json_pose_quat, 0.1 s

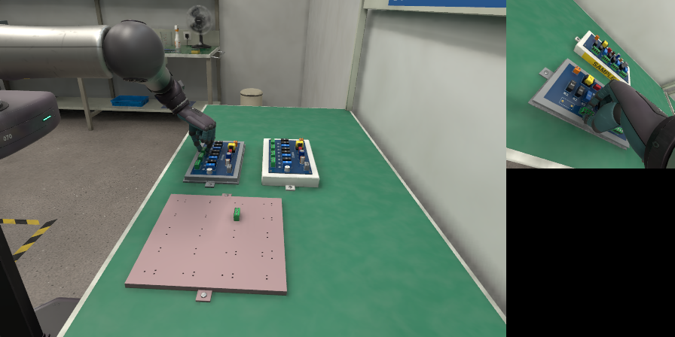R 454 332 24, 1 -1 -100, 100 -3 1, 2, tips 15 34 124, 17 55 125, 7 46 63, -10 43 56, -22 42 51. Base. Camera 646 -589 422, -4 89 -45, 100 6 2
{"arm": {"position": [0.454, 0.332, 0.024], "rotation": [0.006, 0.718, 0.696, 0.003], "gripper": 0.002, "thumb": [0.015, 0.034, 0.124], "index": [0.017, 0.055, 0.125], "middle": [0.007, 0.046, 0.063], "ring": [-0.010, 0.043, 0.056], "little": [-0.022, 0.042, 0.051]}, "base": [0.000, 0.000, 0.000]}

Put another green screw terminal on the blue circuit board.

{"arm": {"position": [0.454, 0.332, 0.026], "rotation": [0.006, 0.717, 0.697, 0.002], "gripper": 0.005, "thumb": [0.015, 0.031, 0.124], "index": [0.017, 0.058, 0.125], "middle": [0.007, 0.045, 0.063], "ring": [-0.011, 0.042, 0.056], "little": [-0.022, 0.041, 0.051]}}
